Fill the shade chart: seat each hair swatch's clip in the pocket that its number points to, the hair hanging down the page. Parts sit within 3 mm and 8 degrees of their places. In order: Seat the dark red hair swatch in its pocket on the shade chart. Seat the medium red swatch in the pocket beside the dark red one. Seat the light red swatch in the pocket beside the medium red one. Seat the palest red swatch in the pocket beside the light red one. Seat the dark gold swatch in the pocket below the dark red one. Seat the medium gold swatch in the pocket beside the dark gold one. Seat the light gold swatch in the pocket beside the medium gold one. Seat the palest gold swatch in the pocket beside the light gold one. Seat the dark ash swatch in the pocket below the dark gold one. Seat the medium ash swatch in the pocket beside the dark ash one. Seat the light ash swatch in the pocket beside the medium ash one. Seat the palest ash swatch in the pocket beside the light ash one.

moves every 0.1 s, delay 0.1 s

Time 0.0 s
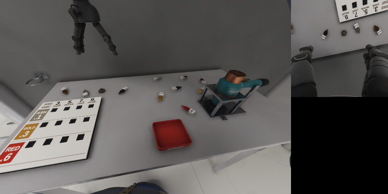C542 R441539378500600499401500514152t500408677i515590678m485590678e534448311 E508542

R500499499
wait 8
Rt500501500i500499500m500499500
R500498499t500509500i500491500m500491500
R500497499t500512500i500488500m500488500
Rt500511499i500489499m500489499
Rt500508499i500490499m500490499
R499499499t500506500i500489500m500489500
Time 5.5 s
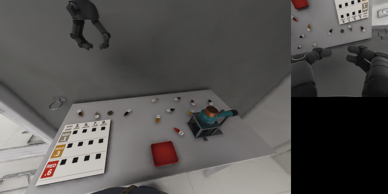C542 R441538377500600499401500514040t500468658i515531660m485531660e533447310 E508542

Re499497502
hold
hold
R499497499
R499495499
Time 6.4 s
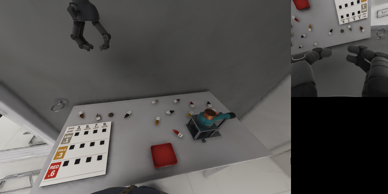C542 R441538377500600499401500514040t500468658i515531660m485531660e533446311 E508542

R500474499e497479499
R499474498e497480499
R499475498e497480500
R499477499e498481501
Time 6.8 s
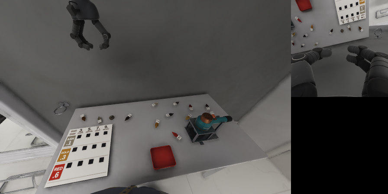C542 R441537377500600499401500514040t500468658i515531660m485531660e533447310 E508542

R500478499e499481501
R500480499e499482502
R500479499e499482502
R500480499e499482502
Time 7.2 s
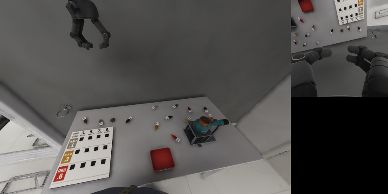C542 R441537377500600499401500514040t500468658i515531660m485531660e533447310 E508542

R500481498e499482502
R499479498e499482501
R499479499e499482501
R500480499e499482502
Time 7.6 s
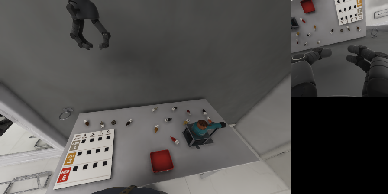C542 R441537377500600499401500514040t500468658i515531660m485531660e533447310 E508542

R500479498e499482502
R499479498e499482502
R499479499e499482502
R500480499e499482502
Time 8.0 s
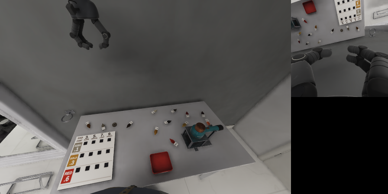C542 R441537377500600499401500514040t500468658i515531660m485531660e533447310 E508542

R500479498e499481501
R500479498e499481501
R500479498e499482502
R500480499e499482502
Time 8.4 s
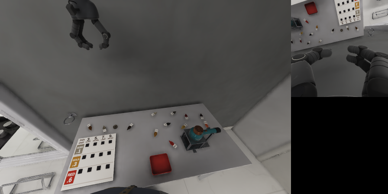C542 R441537377500600499401500514040t500468658i515531660m485531660e533446310 E508542

R499480499e499482502
R499481499e499482504
R499485498e501485505
R500491498e500491504
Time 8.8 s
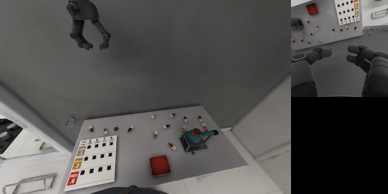C542 R441538377500600499401500514040t500468658i515531660m485531660e533447310 E508542

hold
hold
hold
hold
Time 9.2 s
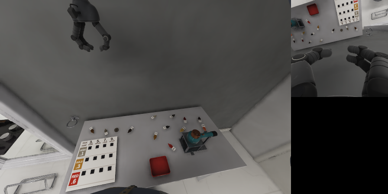C542 R441539377500600499401500514040t500468658i515531660m485531660e533448311 E508542

hold
B498502503
B491510513
B480519528
B470528541
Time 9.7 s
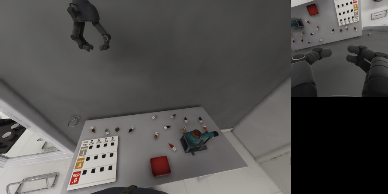C542 R441539377499600499401499514040t500468658i515531660m485531660e532447310 E508542

B463535551
B459539557
B457541560
B457540559
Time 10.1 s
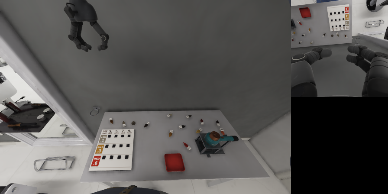C542 R440539376500600499401500514040t500468658i515531660m485531660e529447309 E508542

B460537554
B467531546
B477523533
B487513519
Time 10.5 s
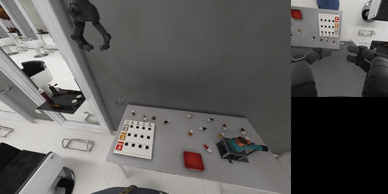C542 R442539377500600499401501514040t500468658i515531660m485531660e534448311 E508542

R505499502
hold
hold
hold
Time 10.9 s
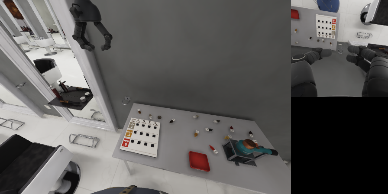C542 R442539378500600499401500514040t500468658i515531660m485531660e535448311 E508542

hold
hold
hold
hold
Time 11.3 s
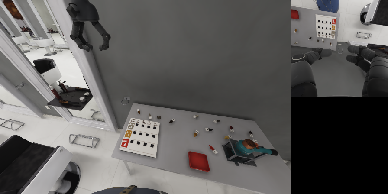C542 R441538377500600499401500514040t500468658i515531660m485531660e533447310 E508542

hold
hold
E494507
E474527
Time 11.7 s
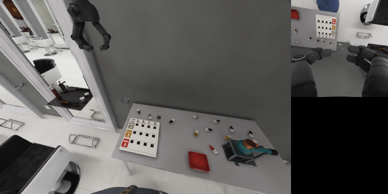C542 R441539377500600499401500514040t500468658i515531660m485531660e533448310 E508542

E450552
E437566
E444558
hold
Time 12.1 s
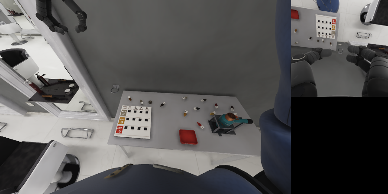C554 R413534365500600499400500495040t500468658i515531660m485531660e516443318 E496554

hold
R500499498
hold
hold
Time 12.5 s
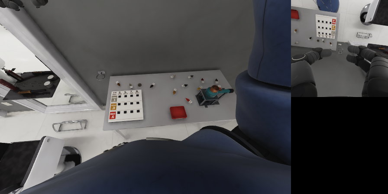C559 R402533359500600499401500486040t500468658i515531660m485531660e509441320 E491559

hold
hold
R509504500
R520510503
R534517507
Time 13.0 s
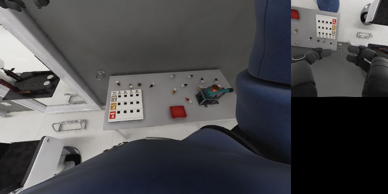C559 R404534359500600499401500486040t500468658i515531660m485531660e511442322 E491559

R546523509e544505527
R554526510500501500500e550506528
R556527510500502500500e552509527
R555529510500502500500e551511525
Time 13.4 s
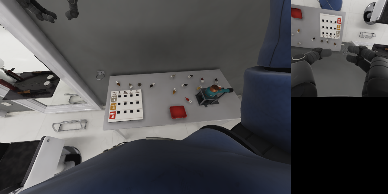C559 R424545363500600500401500487040t500468658i515531660m485531660e529443332 E491559

R554529510500502500500e549512521
R554529510500502499500e549513519
R554529511500503499500e547515517
R554529511500503499500e547515515
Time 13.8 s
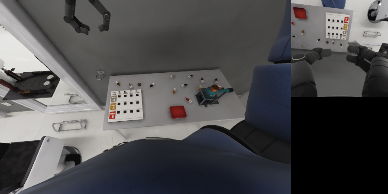C559 R448558368499600500400499490040t500468658i515531660m485531660e552448341 E491559

R554529511500503499500e547516513
R554528511500503499500e546516510
R554529511500503499500e547517508
R554529510500503500500e546518506
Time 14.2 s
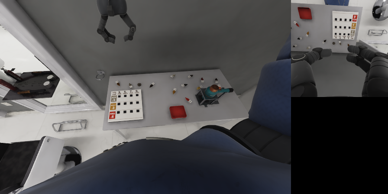C559 R472572374500600500400500495040t500468658i515531660m485531660e573455346 E491559

R553528510500503500500e545518504
R553528511500503499500e544519503
R554529511500503499500e544521501
R554529511500503499500e544522499
